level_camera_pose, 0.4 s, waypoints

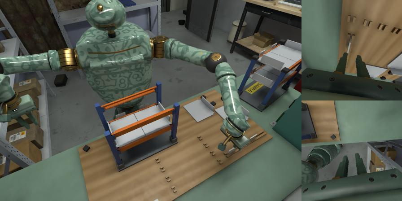R -514 517 396, 0 100 0, -81 0 -58, 21. L 355 701 394, 29 94 17, -46 -2 89, 25. Base. Camera 813, -3 71 70, 100 5 0
R372629349500600500419500442021 L589675348529594517454498589025 B500500500

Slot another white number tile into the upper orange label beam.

L592681347530594516455500589025
